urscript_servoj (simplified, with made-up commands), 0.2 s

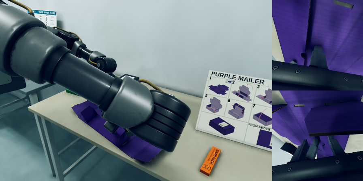R joints 52 48 -99 115 -15 -36 18, 446 -164 47, 44 45 -78, -86 -6 -51, 55. L joints 66 -8 -102 63 -58 -13 70, 476 -102 17, 3 -25 -97, 100 6 1, 0. Torso joints 838. Base. Camera 39 -705 567, 61 65 -45, 73 -68 2
right: servoj([0.9042, 0.8415, -1.7254, 1.9987, -0.2540, -0.6366, 0.3102])
right: rq_move(127)
left: servoj([1.1530, -0.1364, -1.7726, 1.0944, -1.0038, -0.2335, 1.2187])
left: rq_move(255)
set_torso([0.838])
set_base([0.000, 0.000, 0.0000])

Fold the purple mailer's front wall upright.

right: servoj([0.8948, 0.8406, -1.7230, 1.9935, -0.2266, -0.6491, 0.2809])
right: rq_move(126)
left: servoj([1.1428, -0.1460, -1.7802, 1.0600, -0.9991, -0.2145, 1.2016])
left: rq_move(254)
set_torso([0.837])
set_base([0.000, 0.000, -0.0002])
